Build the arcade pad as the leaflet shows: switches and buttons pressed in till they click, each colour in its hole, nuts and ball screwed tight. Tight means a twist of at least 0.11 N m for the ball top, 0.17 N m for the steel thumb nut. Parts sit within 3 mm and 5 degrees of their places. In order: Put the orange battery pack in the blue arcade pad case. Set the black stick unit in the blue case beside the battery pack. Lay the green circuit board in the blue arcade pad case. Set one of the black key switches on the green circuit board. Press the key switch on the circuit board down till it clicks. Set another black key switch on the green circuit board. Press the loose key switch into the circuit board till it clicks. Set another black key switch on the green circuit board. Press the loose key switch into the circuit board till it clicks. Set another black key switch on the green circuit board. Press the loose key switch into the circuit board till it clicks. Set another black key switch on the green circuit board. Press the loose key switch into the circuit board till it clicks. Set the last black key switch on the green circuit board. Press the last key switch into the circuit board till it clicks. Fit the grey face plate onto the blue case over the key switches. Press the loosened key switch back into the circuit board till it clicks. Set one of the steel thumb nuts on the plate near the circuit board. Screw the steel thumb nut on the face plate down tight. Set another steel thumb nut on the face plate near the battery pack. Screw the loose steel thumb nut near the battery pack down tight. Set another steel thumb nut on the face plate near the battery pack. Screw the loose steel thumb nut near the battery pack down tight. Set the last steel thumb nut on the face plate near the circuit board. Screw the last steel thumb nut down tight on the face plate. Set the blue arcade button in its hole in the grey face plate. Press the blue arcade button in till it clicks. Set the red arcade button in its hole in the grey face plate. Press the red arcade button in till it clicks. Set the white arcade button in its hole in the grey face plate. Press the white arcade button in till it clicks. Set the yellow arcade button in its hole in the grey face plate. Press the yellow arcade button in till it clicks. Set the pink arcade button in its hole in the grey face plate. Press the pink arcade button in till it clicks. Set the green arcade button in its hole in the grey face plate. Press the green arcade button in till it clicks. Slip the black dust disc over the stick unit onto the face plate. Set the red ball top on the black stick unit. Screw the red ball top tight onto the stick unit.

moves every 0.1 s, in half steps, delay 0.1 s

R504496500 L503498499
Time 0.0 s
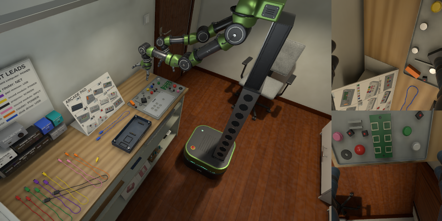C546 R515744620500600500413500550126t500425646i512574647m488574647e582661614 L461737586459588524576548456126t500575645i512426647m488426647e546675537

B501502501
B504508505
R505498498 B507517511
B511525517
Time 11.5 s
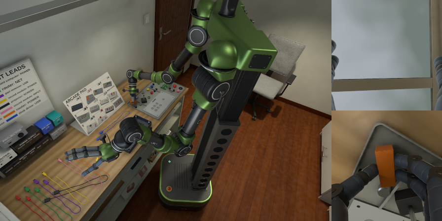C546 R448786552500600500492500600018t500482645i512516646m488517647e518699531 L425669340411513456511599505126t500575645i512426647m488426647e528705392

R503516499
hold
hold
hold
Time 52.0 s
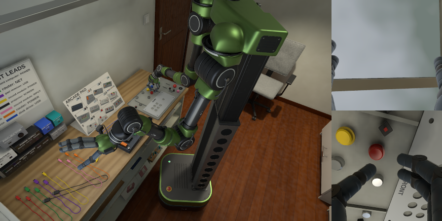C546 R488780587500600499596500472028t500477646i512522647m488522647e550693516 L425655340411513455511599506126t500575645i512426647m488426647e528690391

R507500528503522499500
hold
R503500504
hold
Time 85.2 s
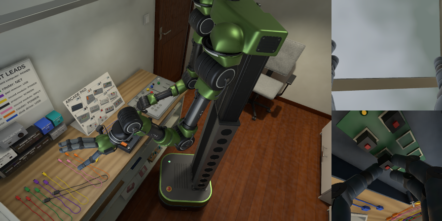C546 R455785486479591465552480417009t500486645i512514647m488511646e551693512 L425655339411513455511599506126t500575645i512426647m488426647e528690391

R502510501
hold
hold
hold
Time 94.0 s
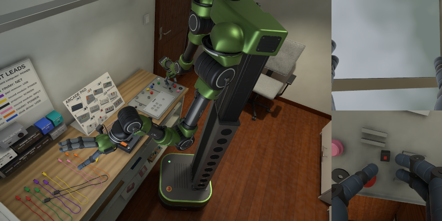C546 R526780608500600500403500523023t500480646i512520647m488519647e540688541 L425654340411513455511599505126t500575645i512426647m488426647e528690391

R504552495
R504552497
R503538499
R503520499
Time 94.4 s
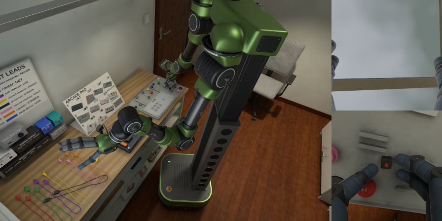C546 R527787608500600500403500524023t500480646i512520647m488519647e539686544 L425655340411513455511599506126t500575645i512426647m488426647e528690391

hold
hold
hold
Rt500505500i500495500m500495500
Rt500506500i500494500
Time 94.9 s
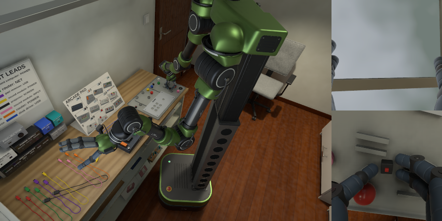C546 R527790608500600500403500524023t500480646i512520647m488519647e538685546 L425654340411513455511599505126t500575645i512426647m488426647e528690391

Rt500506500m500494500
Rt500506500i500494500m500494500
Rt500503499i500498499m500498499
Rt500505497i500496498m500496498
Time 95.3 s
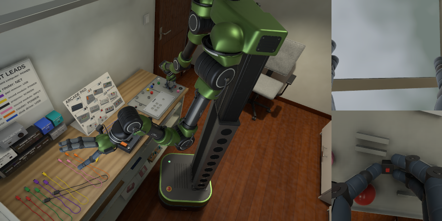C546 R527790608500600500403500524011t500486646i512514647m488514647e538685546 L425654340411513455511599505126t500575645i512426647m488426647e528690391

R501496498t500507496i500495497m500495497
R499480497i500495498
R496462489500498500500t500506498m500494498
R483454461500488500500m500493498
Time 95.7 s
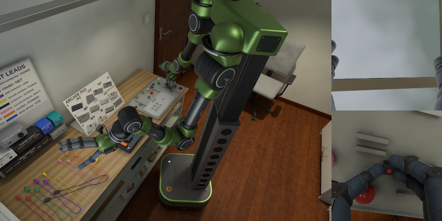C546 R527788608500600500403500524008t500488644i512511645m488514646e538686546 L425654340411513455511599505126t500575645i512426647m488426647e528690391

R466456426500478500500i500498500
R450468395500468500500
R442480375500464500500
R438488364500460500500
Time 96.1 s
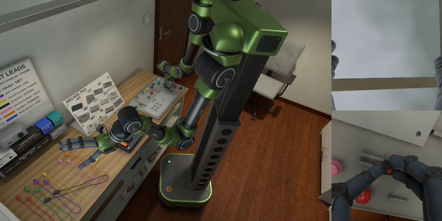C546 R521782597500600500401500513008t500488645i512511646m488514647e542690533 L425654340411513455511599505126t500575645i512426647m488426647e528690391

R434492363500458500500
R434494363498458499500
R434496363497458501500
R434496363497458501500
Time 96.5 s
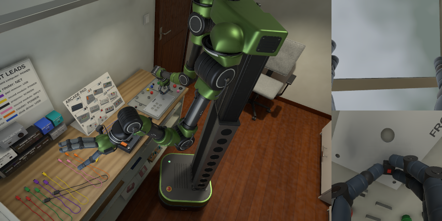C546 R510781576501600501400501490008t500488645i512511646m488514647e548693517 L425655339411513455511599506126t500575645i512426647m488426647e528690391

R434496363499458502500
R433494362499458502500
R434494360499458502500
R433494362497458501500
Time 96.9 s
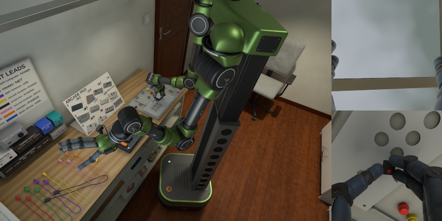C546 R500780554501600501405501468008t500488645i512511646m488514647e554693511 L425655339411513455511599506126t500575645i512426647m488426647e528690391

R434496360497458501500
R433496362497458501500
R433496362497458501500
R433496362497458501500
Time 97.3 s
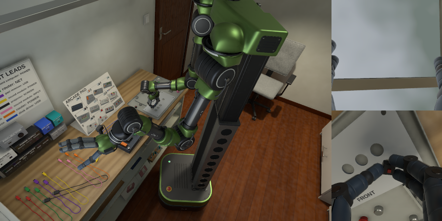C546 R489779532500600501415501447008t500488645i512511646m488514647e555693512 L425655339411513455511599506126t500575645i512426647m488426647e528690391

R433494362497458501500
R431494361497458501500
R431494361497458501500
R431494361497458501500t500504499m500492497
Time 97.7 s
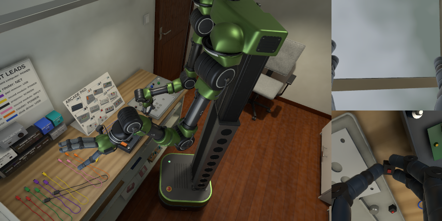C546 R479779511500600501429501429008t500488645i512511646m488514647e547693511 L425655339411513455511599506126t500575645i512426647m488426647e528690391

R433496362497458501500
R438506373498462499500
R448518391498466499500
R465532424498476499500
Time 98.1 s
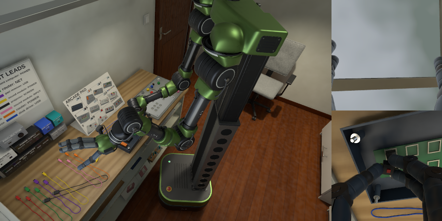C546 R468779489500600501446501416008t500487645i512511646m488514646e535691505 L425655339411513455511599506126t500575645i512426647m488426647e528690391

R481540456
R493532481
hold
hold
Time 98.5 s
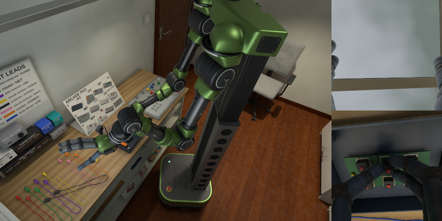C546 R464784482501600501453501411008t500487645i512511646m488514646e525688499 L425655339411513455511599506126t500575645i512426647m488426647e528690391

R501502503
hold
hold
R501500503499480502500
R503500504499462502500
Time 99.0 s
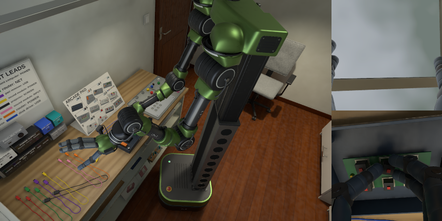C546 R464785482500600500453501411008t500487645i512511646m488514646e525688499 L425655339411513455511599506126t500575645i512426647m488426647e528690391

R505500504500454500500
R506500505500458500500
R503502504
R503504504
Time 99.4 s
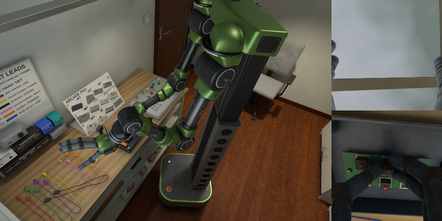C546 R465785482500600500472500404008t500487645i512511646m488514646e528689500 L425655339411513455511599506126t500575645i512426647m488426647e528690391

R502508501
R502508501
R502506501
hold
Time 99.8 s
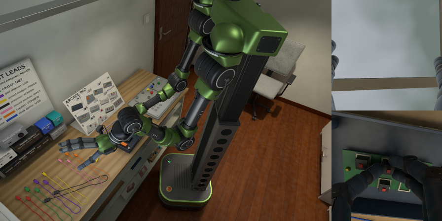C546 R465786482500600500478500402008t500487645i512511646m488514646e528689500 L425655339411513455511599506126t500575645i512426647m488426647e528690391

hold
hold
R502500501500498500500t500503499i500499500m500496499
R502498501t500499500i500499500m500500501
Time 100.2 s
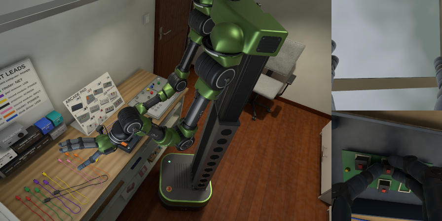C546 R465786482500600500478500402008t500487645i512511646m488513646e528689500 L425655339411513455511599506126t500575645i512426647m488426647e528690391

Rt500498500i500502500m500502500
R501496503500500500500t500497500i500503500m500503500
R501486503t500497500i500505500m500504499
R502476501m500502500
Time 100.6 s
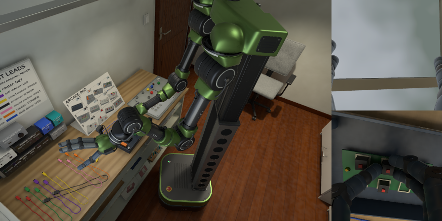C546 R465786482500600500479500402012t500485645i512512646m488515647e529689500 L425655339411513455511599506126t500575645i512426647m488426647e528690391

R502470496496500500500t500498500i500503500
R500470491490500502500i500502500
R496476480482500505500
R493486472475500506500i500502501
